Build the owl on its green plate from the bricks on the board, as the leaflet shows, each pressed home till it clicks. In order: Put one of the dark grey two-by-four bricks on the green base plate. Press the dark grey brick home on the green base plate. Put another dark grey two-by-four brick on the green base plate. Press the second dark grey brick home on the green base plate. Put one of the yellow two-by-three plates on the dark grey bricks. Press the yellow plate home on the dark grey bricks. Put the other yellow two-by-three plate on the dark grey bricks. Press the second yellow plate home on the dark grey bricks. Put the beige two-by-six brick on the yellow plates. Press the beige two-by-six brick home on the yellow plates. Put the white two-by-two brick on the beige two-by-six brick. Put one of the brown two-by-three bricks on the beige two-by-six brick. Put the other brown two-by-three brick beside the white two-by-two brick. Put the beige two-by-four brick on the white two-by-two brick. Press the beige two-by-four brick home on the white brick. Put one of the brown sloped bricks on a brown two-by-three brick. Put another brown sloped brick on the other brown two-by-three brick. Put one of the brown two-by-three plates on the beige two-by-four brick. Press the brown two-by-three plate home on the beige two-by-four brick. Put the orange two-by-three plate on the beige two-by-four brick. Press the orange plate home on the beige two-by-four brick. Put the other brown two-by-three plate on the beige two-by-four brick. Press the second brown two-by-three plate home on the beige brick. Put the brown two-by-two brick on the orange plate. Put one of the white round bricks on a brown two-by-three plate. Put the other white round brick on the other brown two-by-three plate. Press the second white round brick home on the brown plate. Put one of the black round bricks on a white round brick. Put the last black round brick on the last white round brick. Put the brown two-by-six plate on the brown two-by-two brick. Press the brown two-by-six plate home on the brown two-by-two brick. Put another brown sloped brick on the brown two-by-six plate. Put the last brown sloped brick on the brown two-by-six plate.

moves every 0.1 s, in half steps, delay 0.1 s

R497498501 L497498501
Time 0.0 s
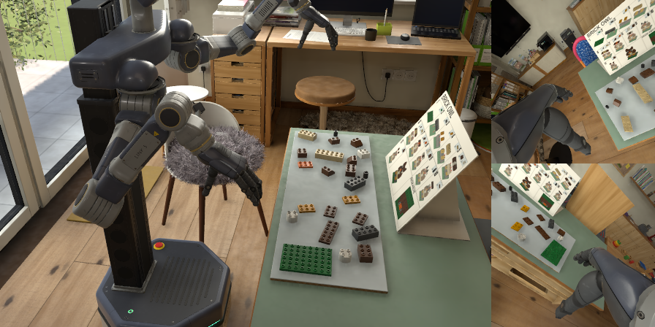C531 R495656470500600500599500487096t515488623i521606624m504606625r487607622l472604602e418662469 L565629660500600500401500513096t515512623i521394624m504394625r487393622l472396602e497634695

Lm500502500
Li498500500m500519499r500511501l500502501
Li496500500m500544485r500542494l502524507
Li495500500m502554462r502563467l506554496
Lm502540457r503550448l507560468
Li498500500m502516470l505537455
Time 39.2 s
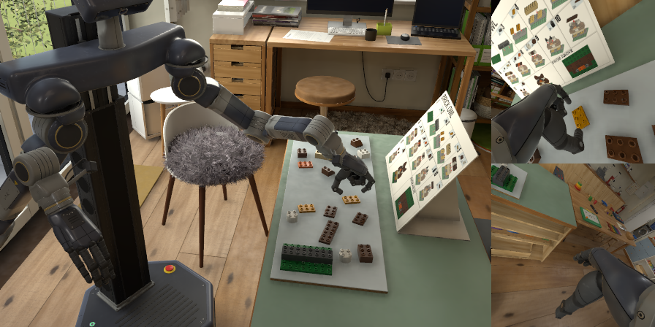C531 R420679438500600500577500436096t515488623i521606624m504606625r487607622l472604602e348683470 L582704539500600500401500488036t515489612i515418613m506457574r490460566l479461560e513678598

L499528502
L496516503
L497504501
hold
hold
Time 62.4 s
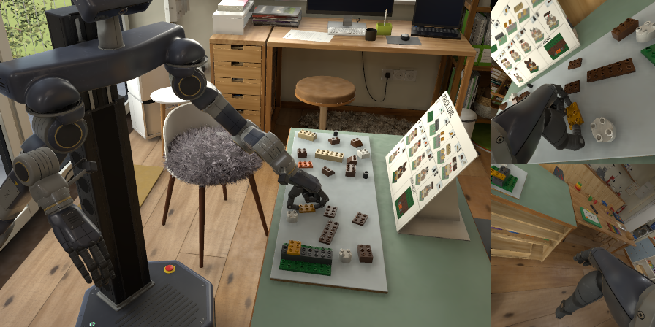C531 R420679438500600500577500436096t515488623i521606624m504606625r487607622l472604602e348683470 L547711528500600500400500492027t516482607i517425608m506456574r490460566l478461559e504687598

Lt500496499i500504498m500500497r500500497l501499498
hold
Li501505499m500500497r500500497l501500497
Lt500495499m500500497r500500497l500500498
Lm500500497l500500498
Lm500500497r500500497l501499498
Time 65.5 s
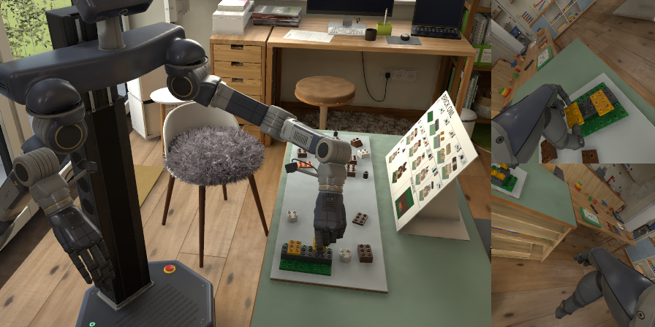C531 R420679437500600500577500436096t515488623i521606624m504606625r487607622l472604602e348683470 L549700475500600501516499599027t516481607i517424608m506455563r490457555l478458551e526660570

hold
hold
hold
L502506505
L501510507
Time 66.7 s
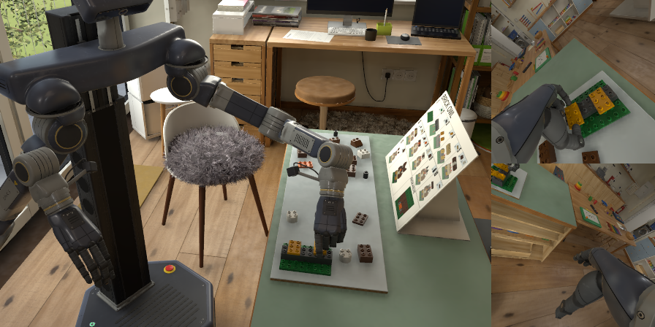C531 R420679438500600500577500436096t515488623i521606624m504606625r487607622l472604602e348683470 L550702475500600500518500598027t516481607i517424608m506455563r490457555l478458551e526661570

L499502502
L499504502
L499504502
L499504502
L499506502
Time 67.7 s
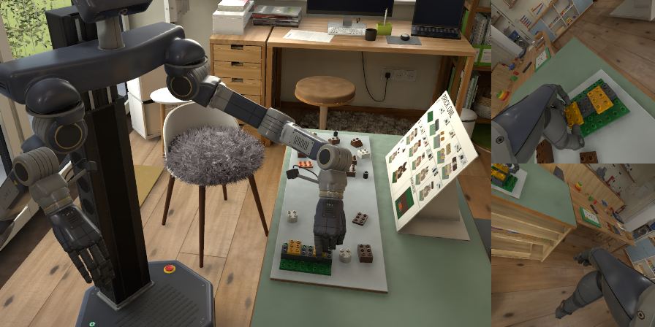C531 R420679438500600500577500436096t515488623i521606624m504606625r487607622l472604602e348683470 L550704475500600499518501598027t516482607i517424607m506455563r490457555l478458551e525663570

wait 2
Lt500497500i500503500
L499502502t499500500i500501500
L498500503t499502500i500498500
L498496503t500503501i500497502
L499486502t500504502i499496503
L500476500t500503502e507482499
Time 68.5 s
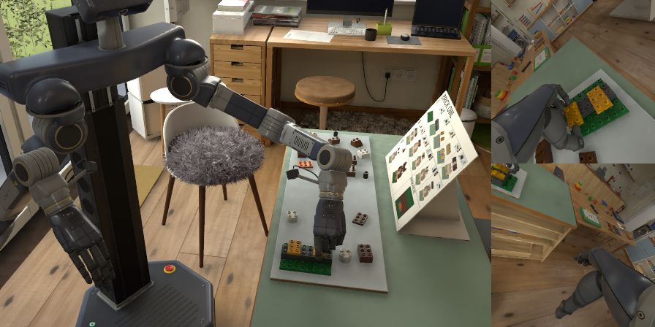C531 R420679437500600500577500436096t515488623i521606624m504606625r487607622l472604602e348683470 L549704475499600500518500598030t516483607i517423607m506455563r490457555l478458551e525663570

L497476494m500501505r500502504l500502504
L495482484m500500506l500501503
L493490459m500500506r500502507l501502506
L490500444m500500506r500500504l501500503
L492508461m500501505r500500504l500500503
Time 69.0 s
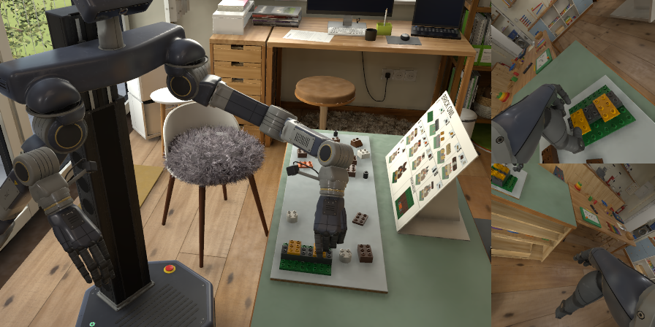C531 R420679438500600500577500436096t515488623i521606624m504606625r487607622l472604602e348683470 L549699470499600500518500598034t516486609i516420610m506455569r490459560l478460555e526658565

L497512489l500500502
L499516502r500500502
L500516504m500500501r500500502
L501516503l501500501
L501522503r500501501
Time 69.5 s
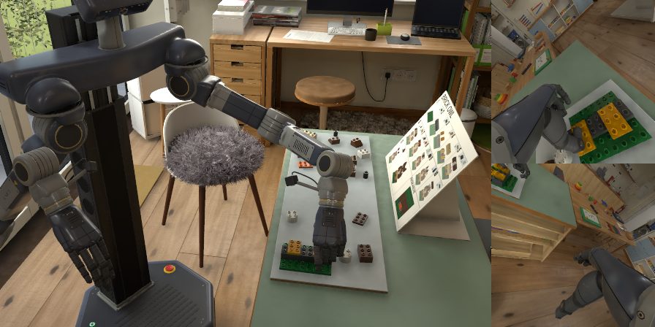C531 R420679438500600500577500436096t515488623i521606624m504606625r487607622l472604602e348683470 L548702465500600500518500598033t516486608i516420610m506456574r490459565l478460558e525659560

L499526502
L500530504t499501502l500501501
L500532504
L501530503t500501503
L503522504
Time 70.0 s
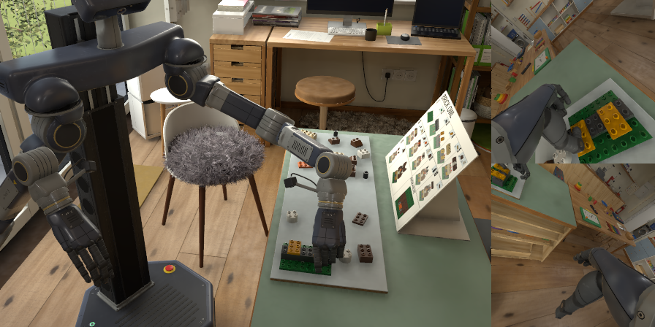C531 R420679438500600500577500436096t515488623i521606624m504606625r487607622l472604602e348683470 L548703465501600501517499598033t515486608i516420610m506456574r490460566l478461560e524659559

L502512505
L502500505t500501503
L500486504t500501503
L500468504
L498454503t500501500e510478506
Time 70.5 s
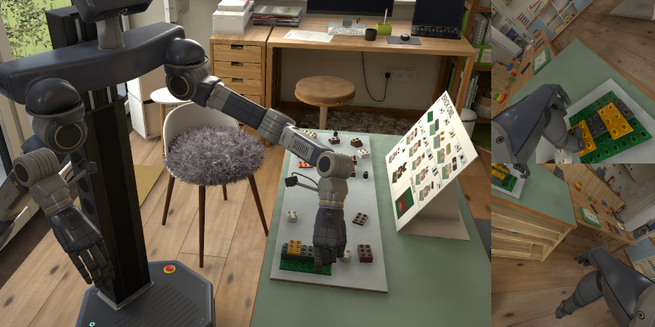C531 R420679437500600500577500436096t515488623i521606624m504606625r487607622l472604602e348683470 L548702465500600502518499598033t515487610i516420610m506456574r490460566l478461560e525658560

L498468503t500500499
L499488502t500499498
hold
L499498502
hold
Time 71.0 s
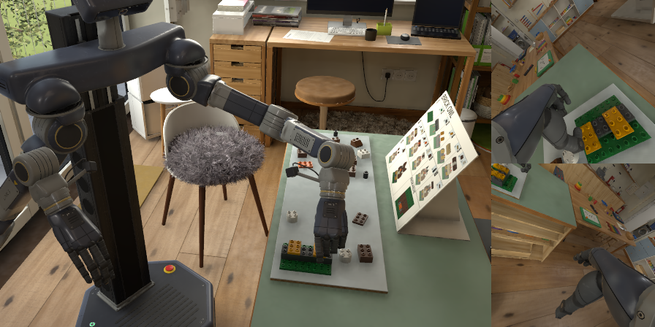C531 R420679438500600500577500436096t515488623i521606624m504606625r487607622l472604602e348683470 L548696465500600500518500598033t515486609i516420610m506456574r490460566l478461560e526655560

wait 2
Lt500501501i499499502
Lt501505507i499493509
Lt501512513i499484514
Lt501520513i500479511
Lt498519506i501485504
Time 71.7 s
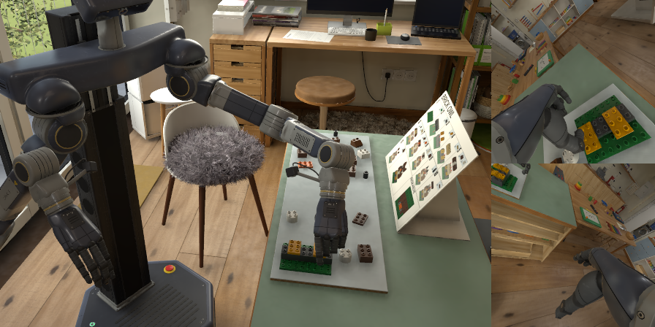C531 R420679438500600500577500436096t515488623i521606624m504606625r487607622l472604602e348683470 L548696465500600500518500598044t516492617i514411620m506456574r490460566l478461560e526655560

Lt499512500i501493499
Lt499506499
hold
hold
hold
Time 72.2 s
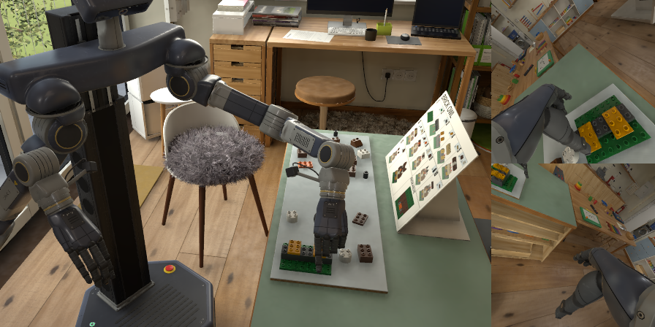C531 R420679438500600500577500436096t515488623i521606624m504606625r487607622l472604602e348683470 L548696465500600500518500598070t515512623i515399625m506456574r490460566l478461560e526655560

L500484504t500492501i500507500
L500468512t500484501i500511500
L506470535t500485501i500511500
L510480563499502497500t500487500i500511500
L516486589t500487500i500512500
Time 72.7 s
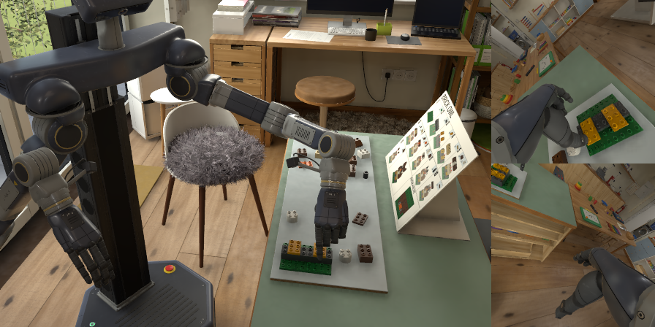C531 R420679437500600500577500436096t515488623i521606624m504606625r487607622l472604602e348683470 L549691470500600500518500598049t515497624i515410625m506456574r490460566l478461560e527654563

L519490609499504497500t500486500i500511500e505516590
L521492617500504496500t500495500i500503500
L520492619500504496500t501483498i501516498m500500498r500500498l501499498
L520492619499504497500t500498500i500503500m500501500r501500500l501500500
L519492618499506497500t500497500i500506500m500501500e482512582
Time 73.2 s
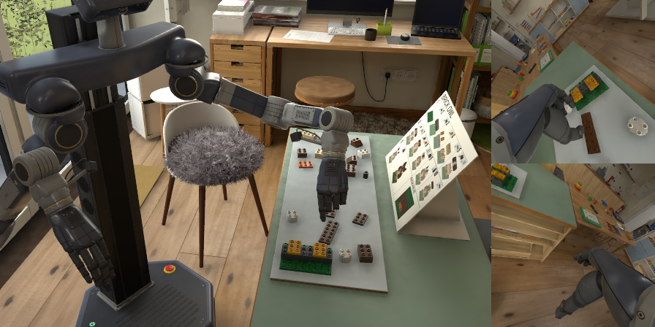C531 R420679438500600500577500436096t515488623i521606624m504606625r487607622l472604602e348683470 L555688501505600499521500598020t515478624i516429625m506456573r490460565l479461559e527660588

L521494617500506496500t499505501i499495501m500500501r500500501l500500501e479506578
L521494617500506496500t500503500e473508572
L520496619500506496500i500497500e470510566
L520500619500504496500t500501500e468508562
L520504616500504496500e466506557
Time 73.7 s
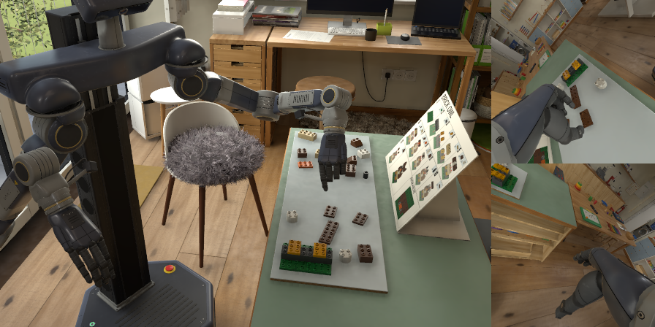C531 R420679438500600500577500436096t515488623i521606624m504606625r487607622l472604602e348683470 L561687533510600497526500597026t515482624i515425626m506457574r490460566l479461560e520664610

L520508616500506496500e464506551
L521512617500506496500e466502548
L520512616498506495500e469500542
L520512616e471498536
L520512616499504497500e475492532
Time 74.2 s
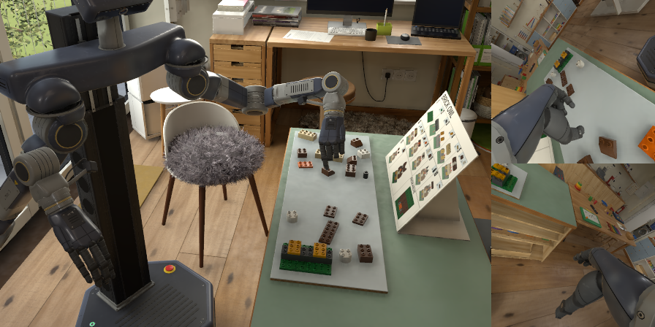C531 R420679438500600500577500436096t515488623i521606624m504606625r487607622l472604602e348683470 L567690566514599495530500595026t515482624i515425626m506457574r490460566l479461560e509665624

L521512615500504496500e481488530
L521514615500504496500e485484526
L518514607499504497500e491482520
L514514593499502497500e497482514
L510516563e498488508
